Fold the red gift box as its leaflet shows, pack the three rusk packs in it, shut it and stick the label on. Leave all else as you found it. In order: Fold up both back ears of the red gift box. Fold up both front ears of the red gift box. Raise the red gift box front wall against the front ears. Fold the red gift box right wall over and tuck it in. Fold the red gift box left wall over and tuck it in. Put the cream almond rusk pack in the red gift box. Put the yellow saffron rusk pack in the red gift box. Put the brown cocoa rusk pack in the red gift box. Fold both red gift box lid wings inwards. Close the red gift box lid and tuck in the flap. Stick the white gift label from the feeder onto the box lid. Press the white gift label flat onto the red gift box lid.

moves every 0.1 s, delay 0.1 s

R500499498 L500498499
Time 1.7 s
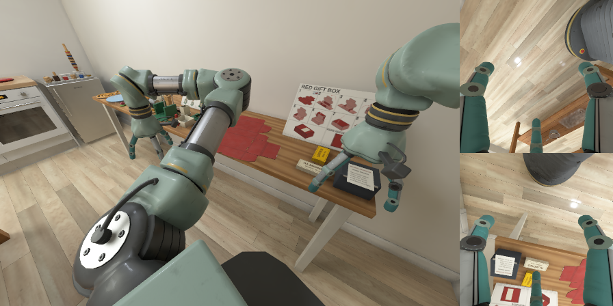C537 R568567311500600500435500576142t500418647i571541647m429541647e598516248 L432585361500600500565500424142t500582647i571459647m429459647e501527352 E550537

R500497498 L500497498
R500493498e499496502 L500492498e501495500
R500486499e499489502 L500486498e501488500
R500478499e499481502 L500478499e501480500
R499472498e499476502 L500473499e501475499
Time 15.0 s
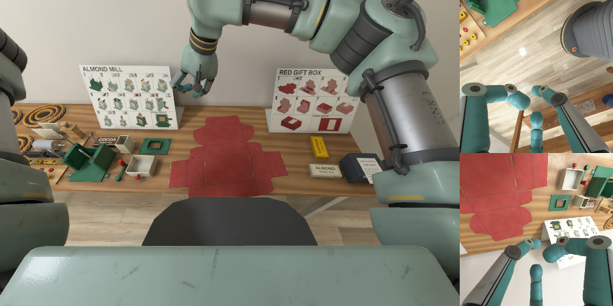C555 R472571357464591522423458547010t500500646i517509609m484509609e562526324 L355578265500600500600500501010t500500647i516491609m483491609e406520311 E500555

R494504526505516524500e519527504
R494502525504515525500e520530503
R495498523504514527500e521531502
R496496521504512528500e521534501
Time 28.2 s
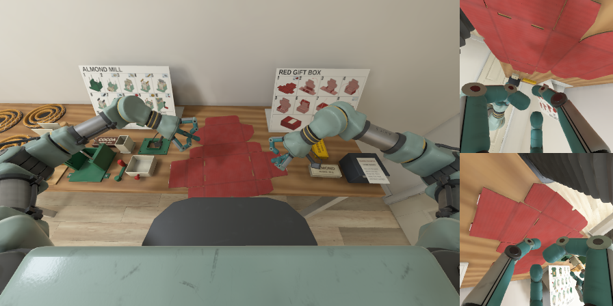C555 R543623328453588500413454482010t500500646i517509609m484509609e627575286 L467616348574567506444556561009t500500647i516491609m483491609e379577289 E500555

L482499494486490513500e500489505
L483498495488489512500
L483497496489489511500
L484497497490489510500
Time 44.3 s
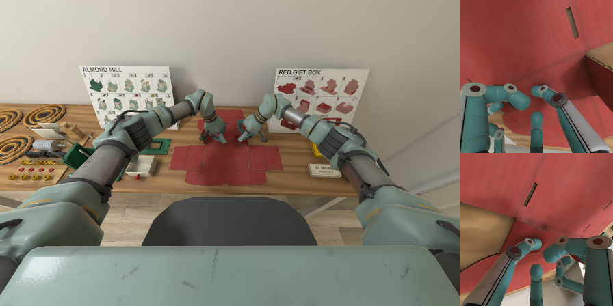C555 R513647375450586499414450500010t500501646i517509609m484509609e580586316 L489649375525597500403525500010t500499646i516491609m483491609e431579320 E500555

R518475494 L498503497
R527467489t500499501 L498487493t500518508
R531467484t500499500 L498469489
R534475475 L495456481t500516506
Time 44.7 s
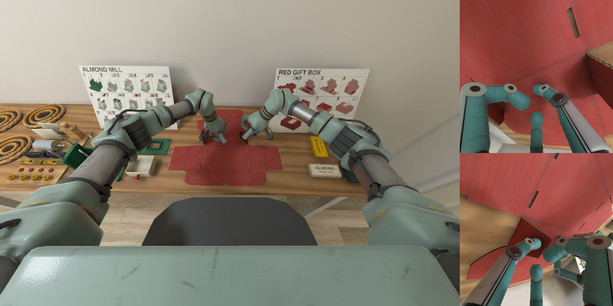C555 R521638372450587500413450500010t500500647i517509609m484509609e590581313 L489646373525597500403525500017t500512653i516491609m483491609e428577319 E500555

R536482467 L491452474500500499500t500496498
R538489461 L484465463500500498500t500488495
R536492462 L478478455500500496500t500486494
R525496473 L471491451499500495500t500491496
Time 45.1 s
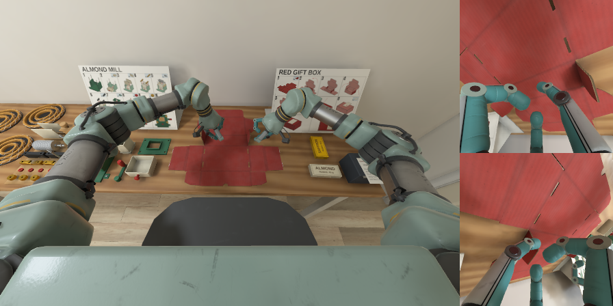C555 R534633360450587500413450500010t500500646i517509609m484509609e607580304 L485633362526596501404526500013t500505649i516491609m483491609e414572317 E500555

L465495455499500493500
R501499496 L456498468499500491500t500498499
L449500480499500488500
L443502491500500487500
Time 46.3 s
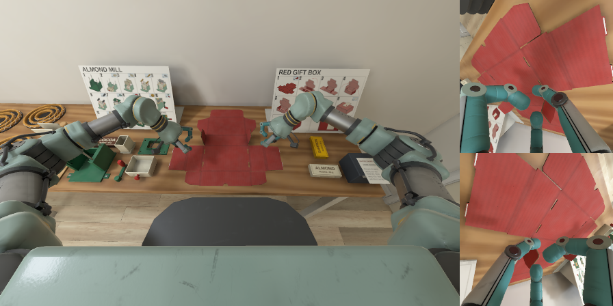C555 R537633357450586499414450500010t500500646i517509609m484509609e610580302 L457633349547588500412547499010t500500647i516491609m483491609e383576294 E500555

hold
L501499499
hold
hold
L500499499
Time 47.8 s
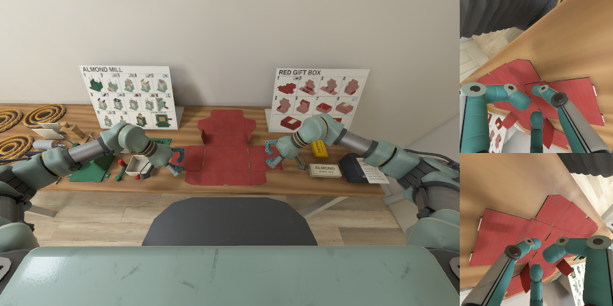C555 R543642334450587500413450500010t500500646i517509609m484509609e625584284 L448645326550587501413550499010t500500647i516491609m483491609e371580275 E500555

R505520471 L502515494
R500520484 L502507498
R495513494 L503501499
R492506498 L506499499
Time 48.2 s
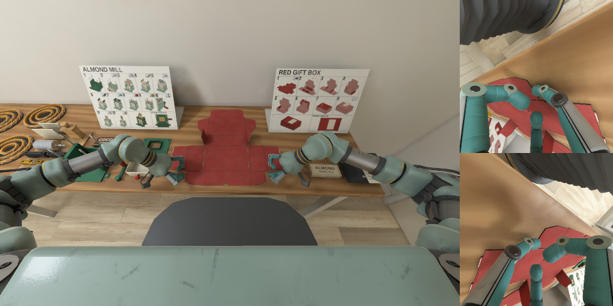C555 R545649325450586500414450500010t500500646i517509609m484509609e626587279 L448650324550587500413550499010t500500647i516491609m483491609e371582274 E500555

R491500499 L508499499
R492499499 L509498499
R495496499 L506497499
R496494499t500500501 L505494499
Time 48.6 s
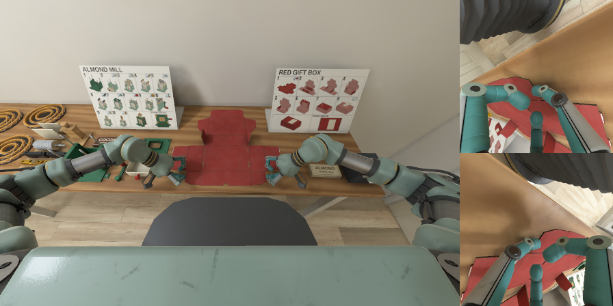C555 R542650325450587500413450500010t500499646i517509609m484509609e625588280 L450650324550587500413550499010t500501647i516491609m483491609e372583275 E500555

R497493499 L504493499
R497491499t500503499 L504490499
R495485499 L505485499t500496498
R492479499t500505497 L509479499t500495497e501492508
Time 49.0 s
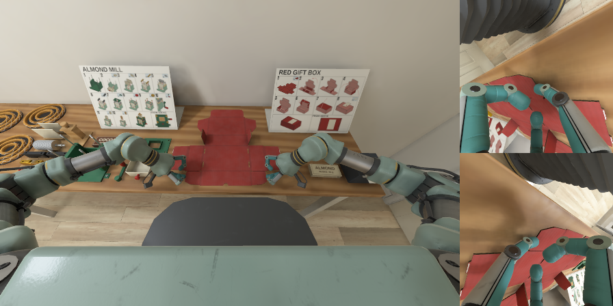C555 R542648324450587499413450500012t500496649i517509609m484509609e626587281 L451648323550587500413550499012t500504649i516491609m483491609e372582275 E500555

R486476499t500506497 L514477499t500494497
R480478499t500508496 L520478499t500492496
R475482499t500510495 L526483499
R470487499t500511495 L531486499t500490495
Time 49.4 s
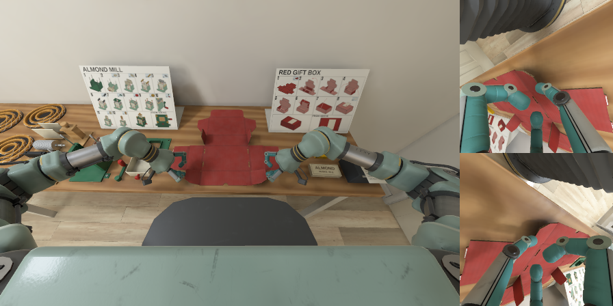C555 R539640325451587500413451500015t500492650i517509609m484509609e624585284 L453640324549587501413549499014t500508650i516491609m483491609e372579279 E500555

R465493499t500512494 L535492499t500489494
R464499499t500508496 L536499499t500492496
R469501499t500501500 L531501499t500502502
R472501499t500496504 L528502499t500504505
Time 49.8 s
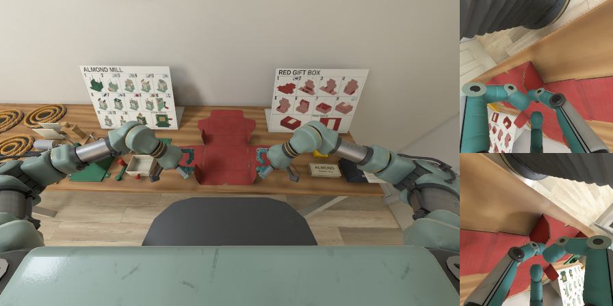C555 R528637325450586499414450500018t500512638i517509609m484509609e618588290 L464637324550587500413550499017t500488638i516491609m483491609e377582285 E500555

R473504499t500494505 L527504498t500505505
R474508498t500492506 L526508498t500506505
R477513498t500489507 L524513499t500507505
R479517499t500489507 L521517499t500508505
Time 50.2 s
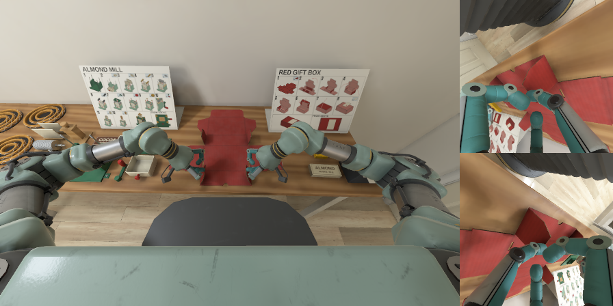C555 R519638324450586499414450500015t500508642i517509609m484509609e611592294 L473638324550587500413550499015t500491642i516491609m483491609e383586289 E500555

R483519499t500492505 L517519499t500508505
R487520499t500493504 L513520498t500509505
R493515498t500494503 L507515499t500509504
R498505499 L502505499t500507503
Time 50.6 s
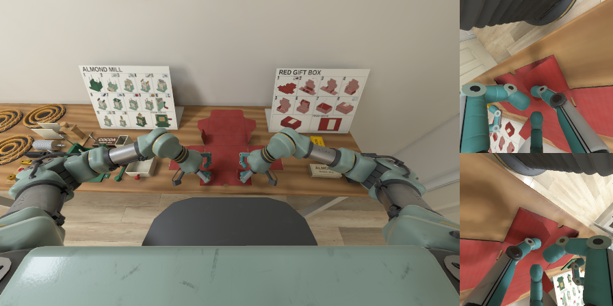C555 R513645324450586499414450500010t500499648i517509609m484509609e607597295 L479646324550587500413550499010t500500647i516491609m483491609e388591290 E500555

R508489502 L490486503
R518476505t500498500 L478471505t500502501e483476498
R526468509t500499500 L465463503t500500499
R530468512t500501499 L457466496t500498499
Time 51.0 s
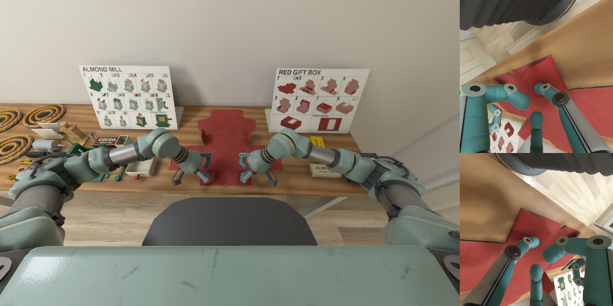C555 R517642325450586500414450500012t500496649i517509609m484509609e610592294 L475641325550587500413550499013t500505649i516491609m483491609e383585289 E500555

R533475518t500503498 L450476485t500496498
R537482525t500504498 L449484479t500496498
R539489530 L463492482
R538492531 L482496490
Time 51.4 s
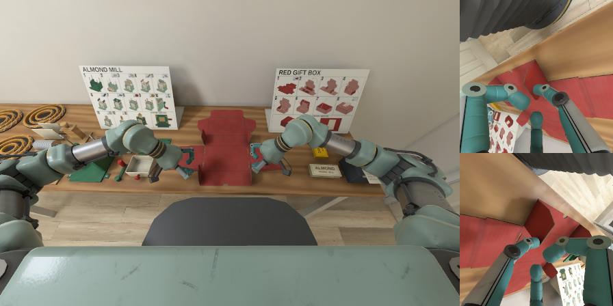C555 R529634333450587499413450500010t500499647i517509609m484509609e617585293 L458633320550587501413550499010t500501647i516491609m483491609e371577277 E500555

R527495522 Lt500499500
hold
hold
hold
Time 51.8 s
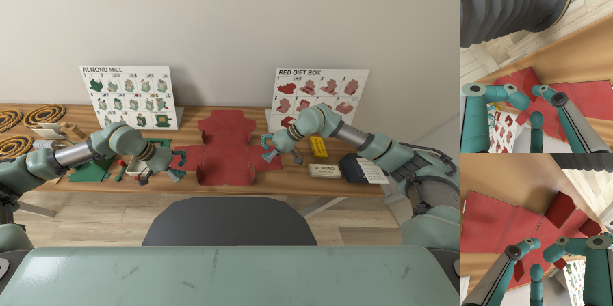C555 R537633340450586499414450500010t500500647i517509609m484509609e619583292 L455633319550587500413550499009t500500647i516491609m483491609e370576276 E500555

hold
hold
L500499499
R501500499
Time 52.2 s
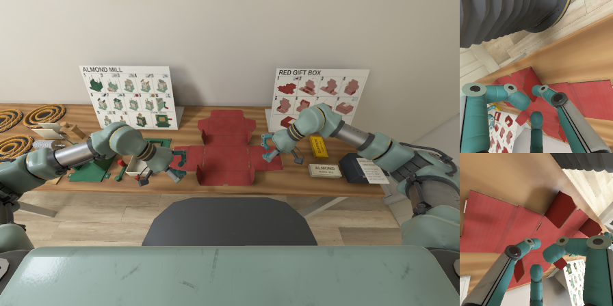C555 R537633340450587500413450500010t500500647i517509609m484509609e619583293 L456633319550587500413550499009t500500647i516491609m483491609e370576276 E500555

hold
R500500499
hold
hold
R479500508500500497500 L506501484502500494500
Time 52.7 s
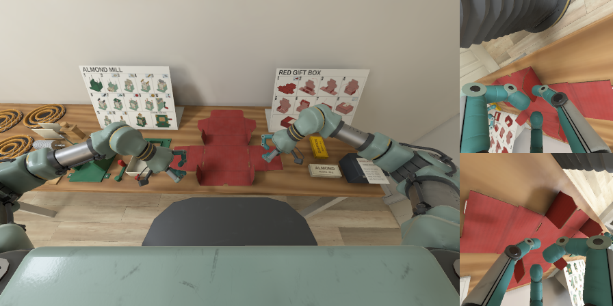C555 R537633340450586499414450500010t500500647i517509609m484509609e619583292 L455633319550587500413550499009t500500647i516491609m483491609e370576276 E500555

R458502517500500495500 L513503470505499489500
R439503523500499493500 L520507462507498486500
R436504521500500493500 L524509468509497487500
R435506515 L526513481511497492500
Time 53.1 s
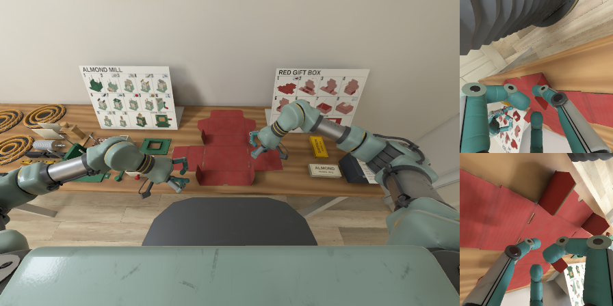C555 R520634346456590499410456499010t500500647i517509609m484509609e603584305 L462635309561579507421561502009t500500647i516491609m483491609e367580267 E500555

R436509509 L527518494513496496500
R436511504501500499500 L520523503516495500500
R437512502 L511525506517494501500e508525490
R438513501 L503518503512495501500
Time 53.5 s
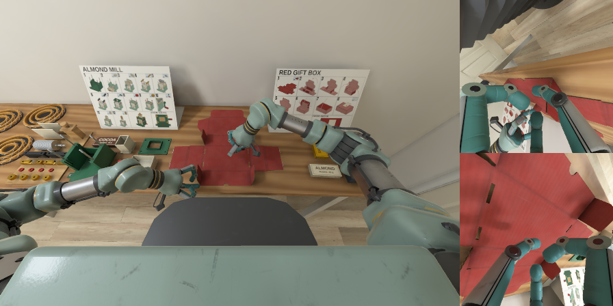C555 R497638349458591499409458499010t500500647i517509609m484509609e583588314 L469642309562574524422562508009t500500647i516491609m483491609e370589263 E500555

R443516500
R460519500
R479523499
R495525499
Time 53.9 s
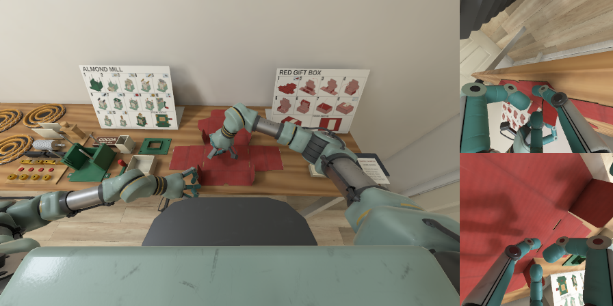C555 R482645350458591499409458499010t500500647i517509609m484509609e569592316 L469645310562573529422562509009t500500647i516491609m483491609e371590262 E500555

R501523498 L502498500501500501500
R501515499 L502499504503499501500
L501498508505499501500e503507499
Re498500500 L501492511503499500500e503506501
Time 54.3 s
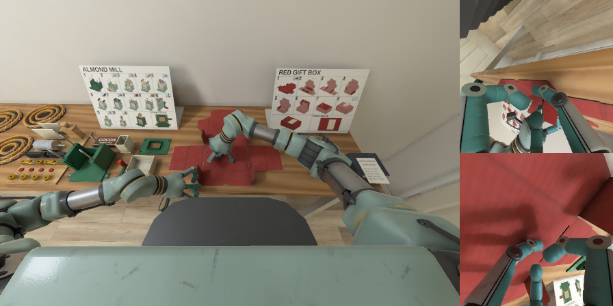C555 R481651350458591500409458499013t500506643i517509609m484509609e567595315 L469644311561573532421561511009t500500647i516491609m483491609e370591262 E500555

Rt500494504 L500484513500500500500e502500507
Rt500492505 L500478515497501500500
Rt500491505 L501478517497501500500
Rt500490506 L501479519496501500500
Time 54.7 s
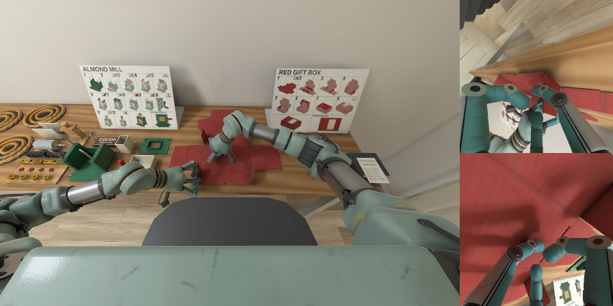C555 R481651350458591500409458499014t500506642i517509609m484509609e567594315 L469639316561573530422561510010t500500647i516491609m483491609e371590265 E500555

Rt500489507 L502482521495502499500
Rt500488507 L501484524495502499500
Rt500487508 L502487526494503499500t500502501
Rt500485508 L502490528494503500500t500503501
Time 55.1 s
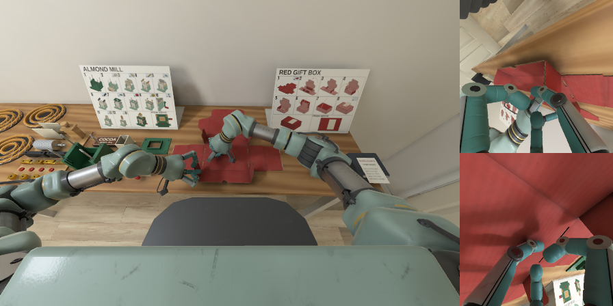C555 R481650350458591500409458499013t500506643i517509609m484509609e567594315 L469633323562574524422563508011t500497645i516491609m483491609e373587272 E500555

Rt500484508 L502493529493503500500t500504502
Rt500484508 L502498529493502500500t500506503
Rt500483508 L501501529493502500500t500508504
Rt500482509 L502505528494502500500e515499523
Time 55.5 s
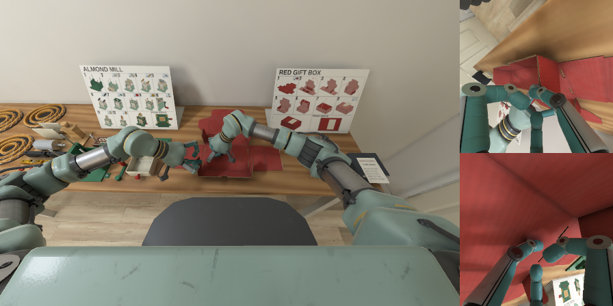C555 R481650351457590500410457499013t500505644i517509609m484509609e567594315 L470631333563576516423563505013t500494643i516491609m483491609e377586281 E500555

Rt500481509 L502508526495502500500t500510505e515500521
Rt500480509 L502508518496501500500t500511506
Rt500480509 L501505508t500512506
Rt500479509 L500496499499500500500t500513506
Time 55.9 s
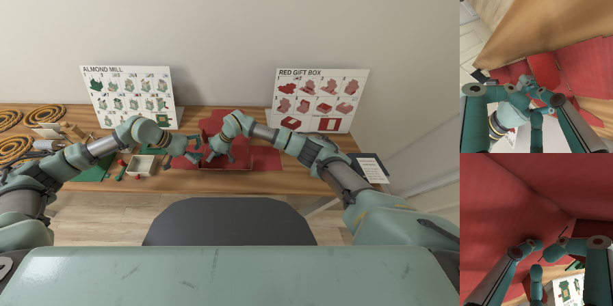C555 R480650350457590500410457499012t500504645i517509609m484509609e567594315 L470632340564576511423564503012t500495644i516491609m483491609e380585286 E500555

Rt500478509 L500486495500501500500t500514507
Rt500477509 L496478495501503500500t500513506
Rt500477510 L490475498503506500500
Rt500477510 L482478503505510499500t500501500
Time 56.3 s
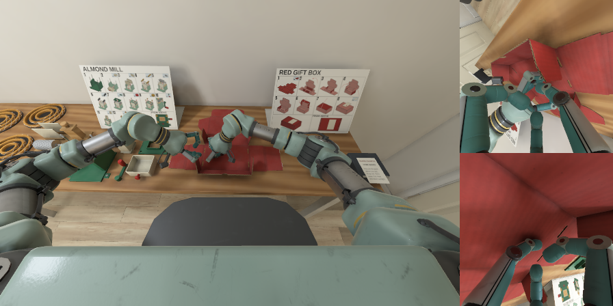C555 R480650350457590500410457499011t500502645i517509609m484509609e567594315 L468626339564576510423564506015t500509651i516491609m483491609e379582285 E500555

Rt500477510 L475483507507514499500t500493497
Rt500476510 L470487510508517499500t500491496
L469488511509518500500
Rt500476509 L469488511509518500500
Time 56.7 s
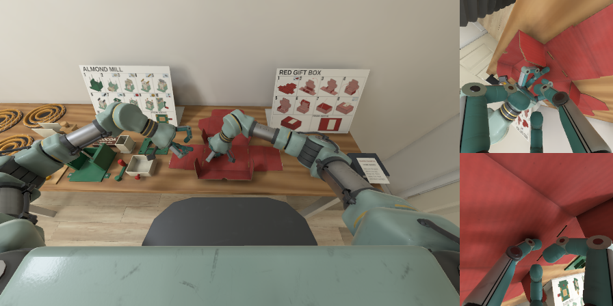C555 R480649350457590500410457499011t500502646i517509609m484509609e567594315 L460621341566575506426563523011t500502648i516491609m483491609e376578284 E500555

Rt500475509 L471488510508516500500
L480491507505511500500
L491495503503506500500
Rt500475510 L499498500501502500500
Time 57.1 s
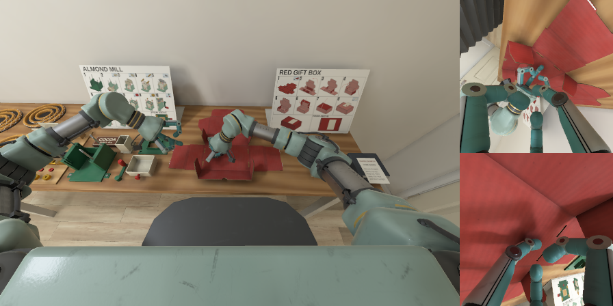C555 R480649350457590500410457499010t500501646i517509609m484509609e567594315 L450618344567574500432561541010t500501647i516491609m483491609e375574284 E500555

Rt500475510
hold
Rt500474510
hold
Rt500474510 L502499500
hold
L503499500
hold
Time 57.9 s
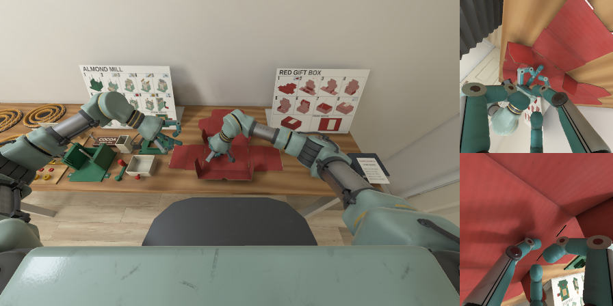C555 R480649350457590500410457499010t500501646i517509609m484509609e567594315 L451618344567574500433561542010t500501647i516491609m483491609e375574284 E500555

hold
L501499499
hold
Rt500474509 Lt500504502i501499504m499499504
Lt500523507i508495521m492495521
Lt500550508i529483537m471483537
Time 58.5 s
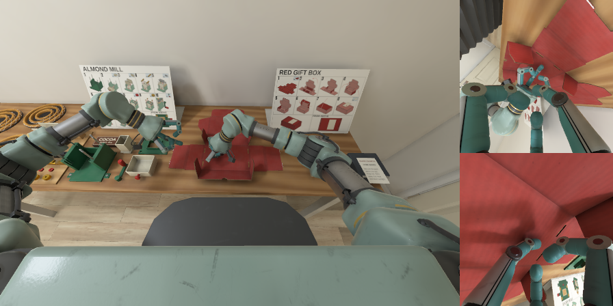C555 R480649350457590500410457499010t500501646i517509609m484509609e567594315 L451618344567574500433561542012t500503648i517490611m483490611e375574284 E500555

Lt500567500i543475533m457475533
Lt500557493i545474516m456474516
Li528484502
Li513493498m487492498
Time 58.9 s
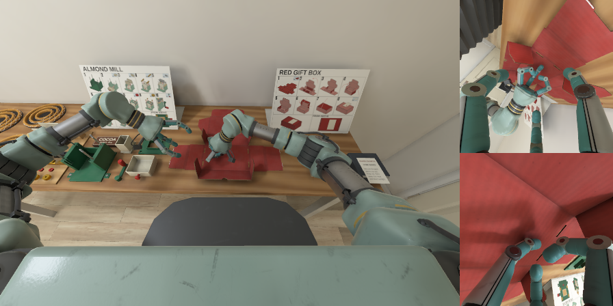C555 R480649350457590500410457499010t500501646i517509609m484509609e567594315 L451618344567574500433561542132t500574650i564463649m437463649e375574284 E500555

Lt500504498
Lm498499499
L502499505504504500500t500492499i494504499m507504499
L503500515512512498500t500488500i490506500m510506500
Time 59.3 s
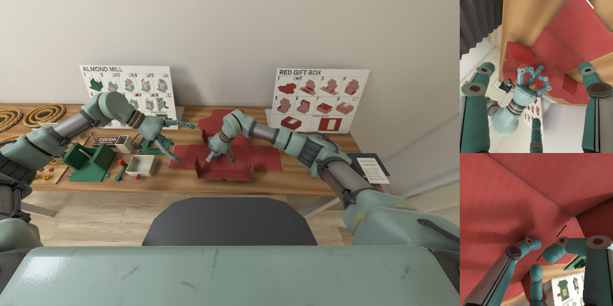C555 R480649350457590500410457499010t500501646i517509609m484509609e567594315 L451618344567574500433561542142t500581647i570459647m430459647e375574284 E500555

L505501525519519497500t500488500m510506500
L505502530522523497500t500492500i491505500m509506500
L505502530523523497500t500494500i491505500m509506500
L505502530523523497500t500496500i491505500m509505500
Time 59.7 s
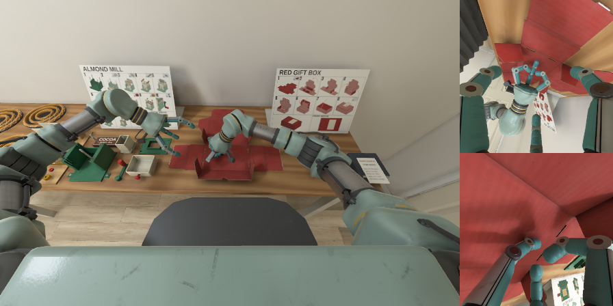C555 R480649350457590500410457499010t500501646i517509609m484509609e567594315 L452619353569572501447551567117t500567647i558467647m443467647e380575291 E500555

L505502530523523497500t500495500i491505500m510505500
L506501531524524497500t500494500i491505500m510505500
L507502531525524498500t500492500i491505500m510506500
L510503531526524498500t500492500i491505500m510506500
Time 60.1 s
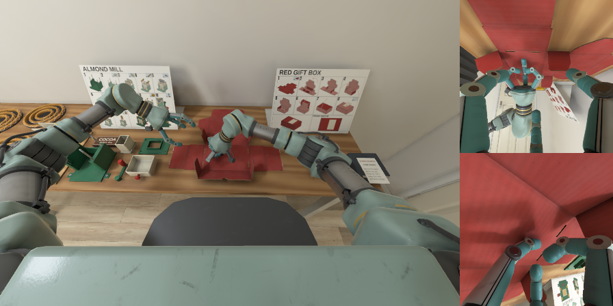C555 R480649350457590500410457499010t500501646i517509609m484509609e567594315 L453620364572569500471530591095t500560647i547473647m455474647e388576298 E500555

L514505531527524499500t500492500i490506500m510506500
L518506530529523499500t500492500i491505500m504503500
L523509528530522500500t500492500i496503500m504503500
L527510527531520501500t500489500i497502500
